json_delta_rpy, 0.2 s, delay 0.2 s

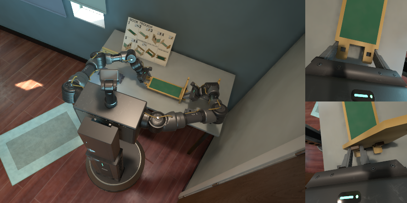R 500 -396 79, 1 60 -80, 100 -3 0, 22. L 543 -79 30, -1 -53 -85, -100 3 0, 97. Base. Camera -431 -278 1569, 47 6 -88, 32 -94 10

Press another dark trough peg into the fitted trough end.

{"right": {"position": {"x": -0.4, "y": -0.2, "z": -9.8}, "grip": 0.00}, "left": {"grip": 0.79}}
